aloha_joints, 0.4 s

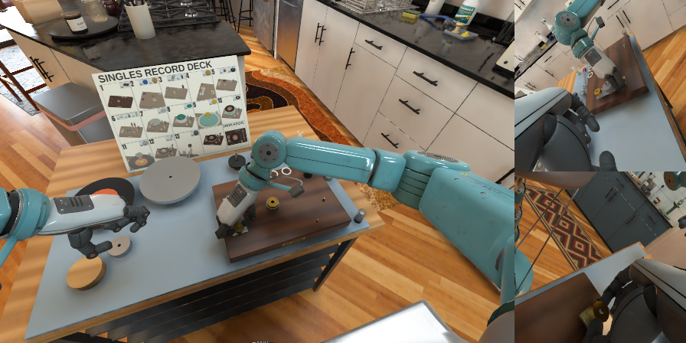R joints 61 32 -71 98 89 -69 -53, 402 -58 58, 0 -1 -100, -32 95 -1, 10, tips 17 29 106, 18 64 107, 7 44 72. L joints 51 55 -45 131 75 -72 -2, 387 151 174, 1 0 -100, -42 91 0, 19, tips 17 -23 106, 17 -70 108, 6 -44 74. Torso joints 308. Base. Head -18 49. Camera 143 -24 561, 63 -20 -75, -30 -95 0
[0.892, 0.961, -0.782, 2.285, 1.310, -1.260, -0.040, 0.20, 0.017, -0.023, 0.106, 0.017, -0.070, 0.108, 0.006, -0.044, 0.074, 1.070, 0.565, -1.234, 1.712, 1.554, -1.207, -0.931, 0.11, 0.017, 0.029, 0.106, 0.018, 0.064, 0.107, 0.007, 0.044, 0.072, 0.308, 0.000, 0.000, 0.000, -0.310, 0.848]

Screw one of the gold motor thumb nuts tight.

[0.892, 0.962, -0.782, 2.285, 1.310, -1.260, -0.040, 0.20, 0.017, -0.023, 0.106, 0.017, -0.071, 0.108, 0.006, -0.044, 0.074, 0.898, 0.684, -1.186, 2.071, 0.842, -1.075, 0.215, 0.00, 0.019, 0.042, 0.101, 0.020, 0.052, 0.101, 0.007, 0.044, 0.067, 0.308, 0.000, 0.000, 0.000, -0.309, 0.848]
